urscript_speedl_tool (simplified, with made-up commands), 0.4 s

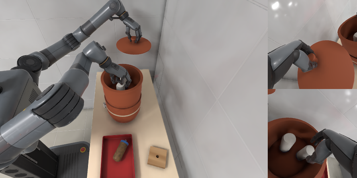R -65 559 562, 0 100 0, 98 0 -20, 53, tips 15 12 123, 27 82 125, 6 81 125, -13 42 59. L 6 480 878, 9 100 -4, -91 10 40, 19, tips 17 -29 123, 25 -65 125, 6 -64 124, -14 -58 121. Camera 908, 1 74 68, 100 -2 0

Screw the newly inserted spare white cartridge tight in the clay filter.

right: speedl(in_tool([-0.005, -0.001, -0.001, -0.01, -0.01, -1.93]), a=5)
right: rq_move(114)
right: set_thumb([0.002, 0.002, 0.000])
right: set_index([0.000, -0.003, 0.000])
right: set_middle([0.000, 0.000, 0.000])
right: set_ring([0.001, -0.003, 0.011])
left: speedl(in_tool([0.001, -0.002, 0.000, 0.00, 0.00, 0.00]), a=5)
left: rq_move(244)
left: set_thumb([0.000, 0.000, 0.000])
left: set_index([0.000, 0.000, 0.000])
left: set_middle([0.000, 0.000, 0.000])
left: set_ring([0.000, 0.000, 0.000])
